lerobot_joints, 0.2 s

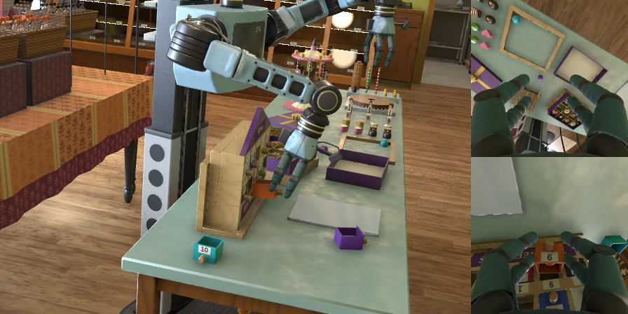R joints 105 62 -119 97 -86 91 -70, 427 -374 101, -25 -18 -95, 24 -96 12, 30, tips 19 -23 131, 19 23 131, -19 27 132, -19 -28 132. L joints 134 62 -111 107 -66 101 -6, 424 278 318, 0 0 -100, 64 -77 0, 54, tips 19 36 131, 19 -35 131, -19 -35 131, -19 36 131. Torso joints 733. Base. Camera 900 -1552 582, -43 84 -32, 87 48 9
{"right_j1.pos": 104.6, "right_j2.pos": 62.4, "right_j3.pos": -118.9, "right_j4.pos": 97.3, "right_j5.pos": -86.2, "right_j6.pos": 91.1, "right_j7.pos": -70.2, "right_grip.pos": 27, "right_thumb_x.pos": 18.6, "right_thumb_y.pos": -23.3, "right_thumb_z.pos": 130.6, "right_index_x.pos": 18.6, "right_index_y.pos": 23.0, "right_index_z.pos": 131.0, "right_middle_x.pos": -18.6, "right_middle_y.pos": 27.5, "right_middle_z.pos": 131.7, "right_ring_x.pos": -18.6, "right_ring_y.pos": -27.7, "right_ring_z.pos": 131.7, "left_j1.pos": 133.8, "left_j2.pos": 61.7, "left_j3.pos": -111.5, "left_j4.pos": 107.1, "left_j5.pos": -66.1, "left_j6.pos": 100.9, "left_j7.pos": -6.4, "left_grip.pos": 49, "left_thumb_x.pos": 18.6, "left_thumb_y.pos": 35.6, "left_thumb_z.pos": 131.2, "left_index_x.pos": 18.6, "left_index_y.pos": -35.1, "left_index_z.pos": 131.2, "left_middle_x.pos": -18.6, "left_middle_y.pos": -35.0, "left_middle_z.pos": 131.2, "left_ring_x.pos": -18.6, "left_ring_y.pos": 35.5, "left_ring_z.pos": 131.0, "t1.pos": 733.2, "forward.pos": 0.0, "left.pos": 0.0, "turn_left.pos": 0.0}

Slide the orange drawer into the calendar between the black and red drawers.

{"right_j1.pos": 104.3, "right_j2.pos": 62.3, "right_j3.pos": -118.7, "right_j4.pos": 96.3, "right_j5.pos": -85.1, "right_j6.pos": 91.4, "right_j7.pos": -71.3, "right_grip.pos": 27, "right_thumb_x.pos": 18.6, "right_thumb_y.pos": -23.5, "right_thumb_z.pos": 130.7, "right_index_x.pos": 18.6, "right_index_y.pos": 23.3, "right_index_z.pos": 131.1, "right_middle_x.pos": -18.6, "right_middle_y.pos": -13.5, "right_middle_z.pos": 112.7, "right_ring_x.pos": -18.6, "right_ring_y.pos": 14.3, "right_ring_z.pos": 112.7, "left_j1.pos": 133.8, "left_j2.pos": 61.7, "left_j3.pos": -111.5, "left_j4.pos": 107.1, "left_j5.pos": -66.1, "left_j6.pos": 100.9, "left_j7.pos": -6.4, "left_grip.pos": 49, "left_thumb_x.pos": 18.6, "left_thumb_y.pos": 35.6, "left_thumb_z.pos": 131.2, "left_index_x.pos": 18.6, "left_index_y.pos": -35.0, "left_index_z.pos": 131.3, "left_middle_x.pos": -18.6, "left_middle_y.pos": -35.8, "left_middle_z.pos": 131.3, "left_ring_x.pos": -18.6, "left_ring_y.pos": 35.8, "left_ring_z.pos": 131.0, "t1.pos": 733.2, "forward.pos": 0.0, "left.pos": 0.0, "turn_left.pos": 0.0}
